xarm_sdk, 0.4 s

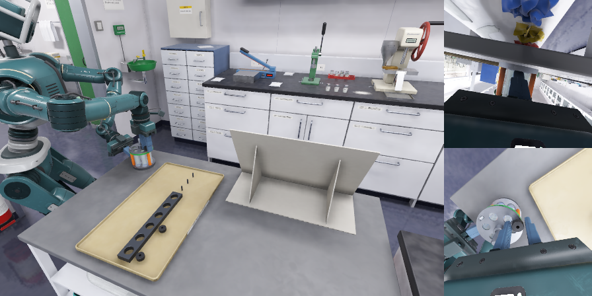R 430 -250 99, 0 0 -100, 45 -89 0, 29. L 376 -175 25, 53 -75 -39, 82 57 1, 0. Base. Camera 388 -1202 592, 33 81 -49, 92 -38 -2
right.set_servo_cartesian([430.5, -250.1, 98.8, 180.0, 0.0, 27.1])
right.set_gripper_position(222)
left.set_servo_cartesian([375.7, -175.1, 24.8, 178.8, 67.1, 123.7])
left.set_gripper_position(0)
base.move(0.0, 0.0, 0.0)

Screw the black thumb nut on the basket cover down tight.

right.set_servo_cartesian([431.1, -250.9, 97.8, 180.0, 0.0, 33.1])
left.set_servo_cartesian([374.8, -173.6, 13.2, 179.6, 65.1, 124.4])
left.set_gripper_position(3)
base.move(0.1, 0.1, 0.0)
